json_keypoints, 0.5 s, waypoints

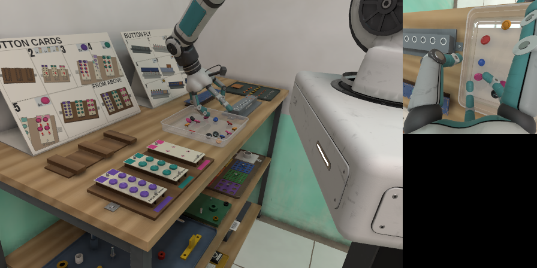R 332 -601 50, -49 -18 -85, 79 30 -52, 57, tips 0 -37 147, 113 -37 129, 21 29 146, -21 30 146, -112 -37 129. Base. Camera 264 410 393, 9 -91 -41, -99 -13 8
{"arm": {"points": [391.5, -579.6, 152.1, 301.7, -613.0, 70.2, 363.0, -589.5, 29.7], "thumb": [0.0, -36.7, 146.6], "index": [113.1, -36.8, 128.7], "middle": [21.4, 29.5, 146.4], "ring": [-21.5, 29.8, 146.4], "little": [-112.2, -36.5, 129.3]}, "base": [0.0, 0.0, 0.000]}

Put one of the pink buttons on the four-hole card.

{"arm": {"points": [390.3, -580.3, 134.6, 302.0, -613.2, 51.7, 360.4, -590.8, 13.1], "thumb": [0.0, -33.4, 145.6], "index": [110.2, -35.8, 131.8], "middle": [20.3, 27.4, 145.3], "ring": [-20.4, 27.7, 145.4], "little": [-110.2, -35.5, 131.3]}}
